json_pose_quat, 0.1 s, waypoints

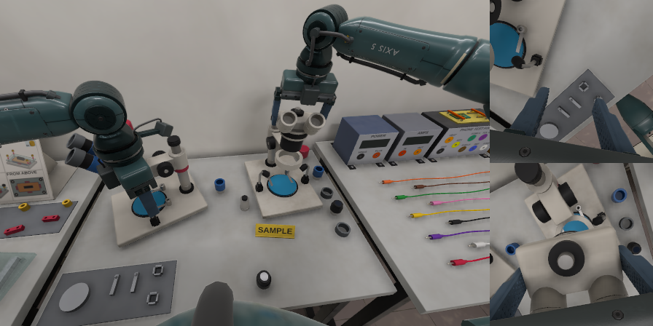R 563 -195 1037, 15 3 -99, -16 -99 -6, 104. L 410 161 961, 0 -1 -100, -84 -54 0, 54. Base. Camera 114 -10 1302, 75 -9 -66, -12 -99 0
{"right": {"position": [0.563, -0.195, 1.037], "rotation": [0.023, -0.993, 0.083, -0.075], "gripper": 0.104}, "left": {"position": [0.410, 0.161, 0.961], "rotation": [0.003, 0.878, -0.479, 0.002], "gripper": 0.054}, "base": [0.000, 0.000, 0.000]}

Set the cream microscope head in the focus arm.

{"right": {"position": [0.574, -0.198, 1.009], "rotation": [0.005, -0.992, -0.079, -0.098], "gripper": 0.094}, "left": {"position": [0.409, 0.161, 0.961]}}
